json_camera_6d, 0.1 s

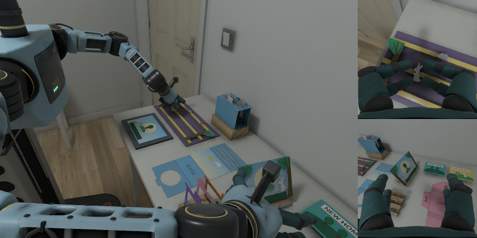R 162 154 393, 61 11 78, 68 42 -60, 112, tips 19 -66 131, 19 66 131, -19 66 131, -19 -66 131. L -13 -71 1077, 39 42 82, 74 39 -55, 15, tips 19 16 109, 19 -16 109, -19 -15 109, -19 16 108. Base. Camera 565, 3 -83 -56
{"right": {"position": [0.162, 0.154, 0.393], "rotation": [0.395, -0.901, -0.181, 0.685, 0.420, -0.596], "gripper": 0.112, "thumb": [0.019, -0.066, 0.131], "index": [0.019, 0.066, 0.131], "middle": [-0.019, 0.066, 0.131], "ring": [-0.019, -0.066, 0.131]}, "left": {"position": [-0.013, -0.071, 1.077], "rotation": [0.554, -0.818, 0.155, 0.736, 0.394, -0.550], "gripper": 0.015, "thumb": [0.019, 0.016, 0.109], "index": [0.019, -0.016, 0.109], "middle": [-0.019, -0.015, 0.109], "ring": [-0.019, 0.016, 0.108]}, "base": [0.000, 0.000, 0.000]}

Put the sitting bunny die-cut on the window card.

{"right": {"position": [0.162, 0.154, 0.392], "rotation": [0.395, -0.900, -0.182, 0.685, 0.421, -0.595], "gripper": 0.112, "thumb": [0.019, -0.066, 0.131], "index": [0.019, 0.066, 0.131], "middle": [-0.019, 0.066, 0.131], "ring": [-0.019, -0.066, 0.131]}, "left": {"position": [-0.010, -0.071, 1.084], "rotation": [0.548, -0.821, 0.161, 0.744, 0.390, -0.543], "gripper": 0.015, "thumb": [0.019, 0.016, 0.109], "index": [0.019, -0.016, 0.109], "middle": [-0.019, -0.016, 0.109], "ring": [-0.019, 0.016, 0.109]}, "base": [0.000, 0.000, 0.000]}
